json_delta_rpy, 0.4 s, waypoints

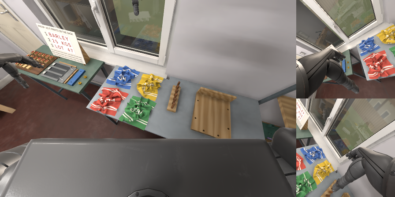R 473 32 648, 0 0 -100, 100 0 0, 81, tips 13 -10 103, 18 89 104, 3 90 105, -11 90 102, -24 88 86. L 373 443 469, 0 0 -100, -100 0 0, 81, tips 13 10 103, 18 -89 104, 3 -90 105, -11 -90 102, -24 -88 86. Base. Head 0 62. Camera 117 3 761, 47 0 -88, 0 -100 0

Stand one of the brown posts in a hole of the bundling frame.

{"right": {"position": {"x": 0.1, "y": 0.1, "z": 0.0}}, "left": {"position": {"x": -39.9, "y": 37.5, "z": -118.8}, "rotation": {"roll": 2.4, "pitch": -0.4, "yaw": 2.9}}, "base": {"forward": 0.0, "left": 0.2, "turn_left": 0.0}}
